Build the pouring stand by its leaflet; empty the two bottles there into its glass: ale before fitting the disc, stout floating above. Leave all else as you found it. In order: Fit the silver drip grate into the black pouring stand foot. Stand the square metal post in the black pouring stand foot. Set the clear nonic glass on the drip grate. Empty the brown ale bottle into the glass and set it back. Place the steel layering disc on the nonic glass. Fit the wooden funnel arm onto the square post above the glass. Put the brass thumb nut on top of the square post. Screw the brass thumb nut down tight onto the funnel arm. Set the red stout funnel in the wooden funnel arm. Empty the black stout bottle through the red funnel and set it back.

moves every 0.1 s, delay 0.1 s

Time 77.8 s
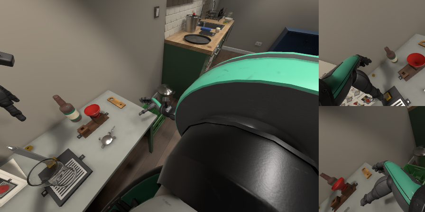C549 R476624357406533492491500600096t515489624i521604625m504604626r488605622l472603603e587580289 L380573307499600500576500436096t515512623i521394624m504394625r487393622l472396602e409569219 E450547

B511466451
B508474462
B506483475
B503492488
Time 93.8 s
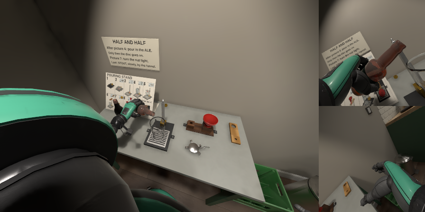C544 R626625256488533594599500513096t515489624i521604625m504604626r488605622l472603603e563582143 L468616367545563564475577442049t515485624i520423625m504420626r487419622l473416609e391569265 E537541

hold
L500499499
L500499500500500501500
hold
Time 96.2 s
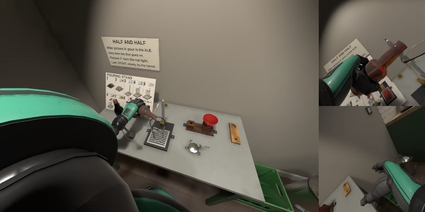C544 R626625256488533594599500513096t515489624i521604625m504604626r488605622l472603603e563582143 L469614367535559572462580454049t516486624i521423625m504421625r487420621l473417609e393572263 E537541

L500497500501500501500
L500497500502500501500
hold
L500498499501500501500
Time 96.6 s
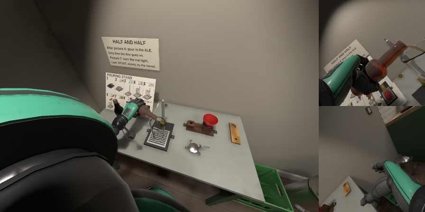C544 R626625256488533594599500513096t515489624i521604625m504604626r488605622l472603603e563582143 L469614368535559573460580455049t516486624i521423625m504421625r487420621l473417609e393572263 E537541

L500498499
L500497499501500502500
hold
L499498500501500501500
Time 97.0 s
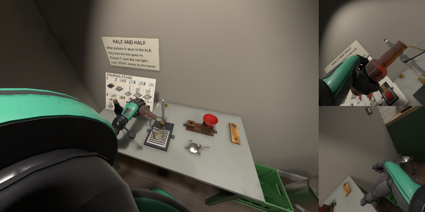C544 R626625256488533594599500513096t515489624i521604625m504604626r488605622l472603603e563582143 L469613367534558574459580456049t516486624i521423625m504421625r487420621l473417609e393572262 E537541

L499498500501500501500
L500497500
L500497499501500501500
L500497499501500501500
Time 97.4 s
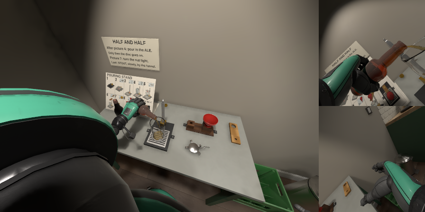C544 R626625256488533594599500513096t515489624i521604625m504604626r488605622l472603603e563582143 L469613368533558575458580457049t516486624i521423625m504421625r487420621l473417609e393572262 E537541

L500498499501500502500
L500498500501500502500
L500497500
L500497500501500501500
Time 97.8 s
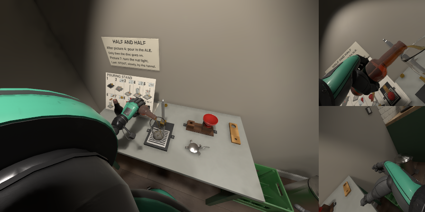C544 R626625256488533594599500513096t515489624i521604625m504604626r488605622l472603603e563582143 L469613367532557575457580458049t516486624i521423625m504421625r487420621l473417609e393572262 E537541

L500497499501500501500
L500498499502500501500
L500498499
L500498500501500501500e499497502
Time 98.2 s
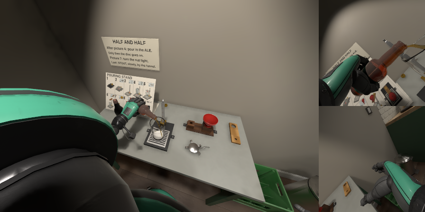C544 R626625256488533594599500513096t515489624i521604625m504604626r488605622l472603603e563582143 L469612368531556577456580459049t516486624i521423625m504421625r487419621l473417609e393572261 E537541

L500497500
L500498499501500502500
L500499499
L501497499501500501500
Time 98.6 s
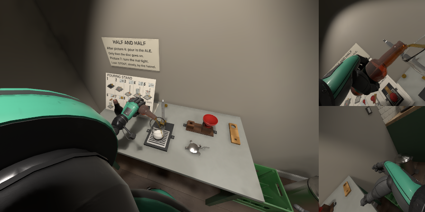C543 R626626256488533594599500513096t515489624i521604625m504604626r488605622l472603603e563582143 L469612368530556577455580460049t516486624i521423625m504421625r487419621l473417609e393572262 E537541

L500497500501500501500
L500497499
L500498499501500501500
L500498499501500501500
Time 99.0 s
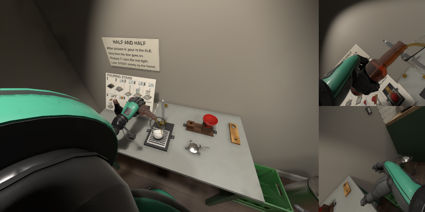C543 R626626256488533594599500513096t515489624i521604625m504604626r488605622l472603603e563582143 L469611368529555578453580461049t516486624i521423625m504421625r487419621l473417609e393572261 E537541

L500498500501500501500t499464491r501506500l500501500
L500497500501500501500
L500497500501500501500
L500498499501500502500
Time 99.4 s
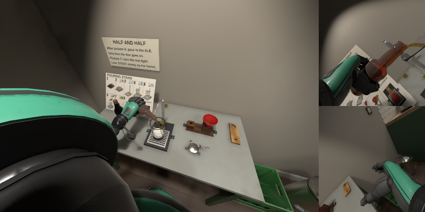C543 R626626256488533594599500513096t515489624i521604625m504604626r488605622l472603603e563582143 L469611368529554579452580463049t515486624i521423625m504420625r487419621l473418609e393572261 E537541

L500498499
L500498499501500501500
L500498500501500501500
L500498500501500501500
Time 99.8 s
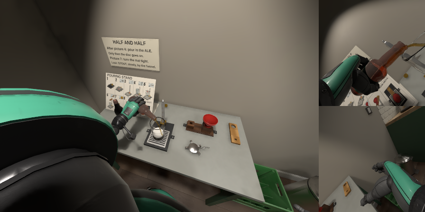C543 R626626256488533594599500513096t515489624i521604625m504604626r488605622l472603603e563582143 L469610368528554580451579464049t515486624i521424625m504420625r487419622l473418609e393573261 E537541

L500497500501500501500
L500497499501500501500
L500498499501500501500
L500498499501500501500
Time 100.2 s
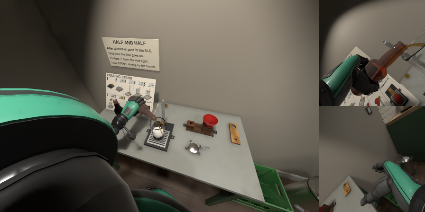C543 R626626256488533594599500513096t515489624i521604625m504604626r488605622l472603603e563582143 L469610368527553580450579465049t515486624i521423625m504420625r488419622l473418609e393573260 E537541

Lt501464491l500501500
hold
hold
hold
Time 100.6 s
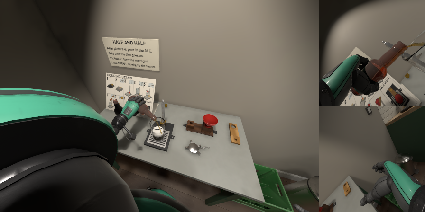C543 R626626256488533594599500513096t515489624i521604625m504604626r488605622l472603603e563582143 L469609368526552581449579466049t515486624i521423625m504420625r488419622l473418609e393573260 E537541

hold
L501499500500500501500
L501498500501500501500
L500498499501500501500
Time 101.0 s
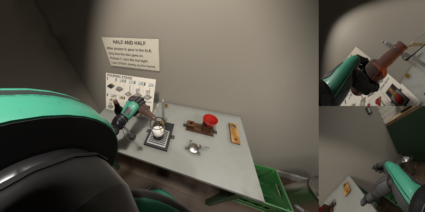C543 R626626256488533594599500513096t515489624i521604625m504604626r488605622l472603603e563582143 L469609368526552581449579466049t515486624i521423625m504420625r488419622l473418609e393573260 E537541

L500498499501500501500
L500498499501500501500
L500498500501500501500
L500498500501500501500
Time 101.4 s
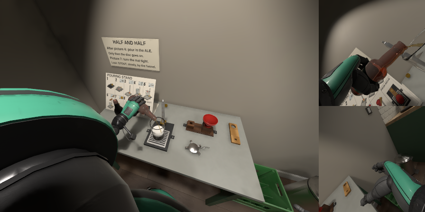C543 R626626256488533594599500513096t515489624i521604625m504604626r488605622l472603603e563582143 L469609368525551582448579467049t515486624i521423625m504420625r488419622l473418609e394573260 E537541

L500498500501500501500t502464491l500501500
L501497499501500501500
L501497499501500501500
L500498499501500501500
